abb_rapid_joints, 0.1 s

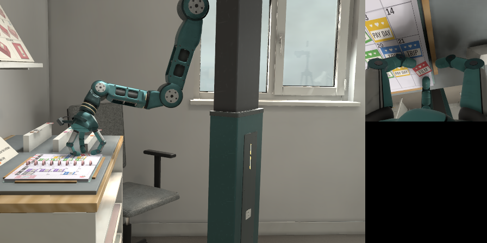R joints -45 8 93 24 -70 137, 340 311 880, 3 -2 -100, -9 -100 2, 44, tips 0 -31 136, 26 15 137, -26 15 136. Torso joints 794. Base. Camera -799 1478 1205, 52 -84 -12, -85 -53 2
MoveAbsJ [-44.8,8.5,92.7,24.2,-70.5,137.4], vmax, fine, tool0;
g_MoveTo 44.0;
Set_thumb [0.0,-30.9,136.1];
Set_index [25.7,14.9,136.6];
Set_middle [-26.3,15.2,136.1];
Set_torso [794.2];
Set_base [0.0,0.0,0.0];

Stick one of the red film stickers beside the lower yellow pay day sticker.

MoveAbsJ [-44.9,8.4,92.5,24.1,-70.3,137.4], vmax, fine, tool0;
g_MoveTo 29.0;
Set_thumb [0.0,-23.6,136.2];
Set_index [21.3,12.2,136.6];
Set_middle [-19.1,11.4,136.2];
